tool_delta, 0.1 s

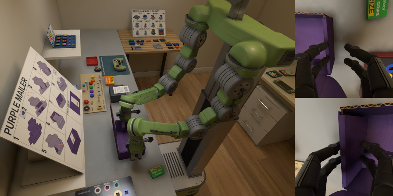R -51 939 770, -7 96 25, 26 26 -93, 36, tips 18 -8 147, 18 44 147, -18 45 148, -18 -8 147. L 25 897 510, 0 100 1, 28 2 -96, 35, tips 18 8 147, 18 -43 148, -18 -43 148, -18 8 147. Base. Camera 1767, 7 68 73, 99 -11 0

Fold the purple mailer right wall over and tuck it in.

R499503508516500500498i500498499m500497500r500500499 L499501490498500501504t500500501i500495497m500496497r500500500 B500500500
